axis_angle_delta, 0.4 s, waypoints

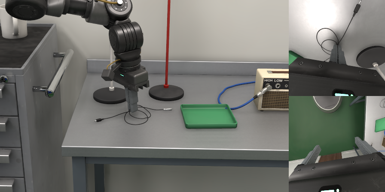R 451 73 468, 0 0 -100, 0 100 0, 110. L 360 579 23, 9 7 -99, -63 78 0, 1. Camera 402 -658 579, -1 92 -39, 100 1 1

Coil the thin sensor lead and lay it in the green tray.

right position: 0.0 0.0 0.0
left position: 2.5 -3.2 3.8; rotation: 0.65 -0.76 0.01 9.1; gripper: 0.0
